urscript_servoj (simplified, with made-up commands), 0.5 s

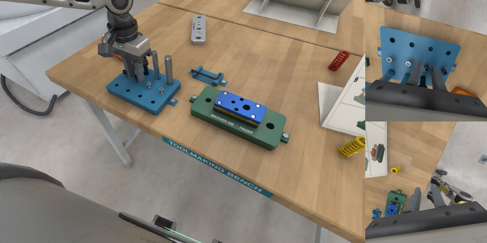R joints 139 80 -110 132 -66 105 119, 280 -301 216, 1 0 -100, -91 -42 0, 27. L joints 109 54 -124 96 100 -72 27, 460 304 51, 0 0 -100, 18 98 0, 27. Torso joints 402. Base. Head 20 54. Camera 108 25 405, 55 20 -81, 34 -94 0
right: servoj([2.4186, 1.4002, -1.9252, 2.3076, -1.1437, 1.8306, 2.0735])
right: rq_move(191)
left: servoj([1.9093, 0.9475, -2.1562, 1.6817, 1.7429, -1.2494, 0.4655])
left: rq_move(193)
set_torso([0.402])
set_base([0.000, 0.000, 0.0000])
set_head([0.3510, 0.9489])

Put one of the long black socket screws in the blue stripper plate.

left: servoj([1.9120, 0.9517, -2.1574, 1.6909, 1.7320, -1.2443, 0.4713])
left: rq_move(255)
set_base([0.000, 0.000, 0.0003])
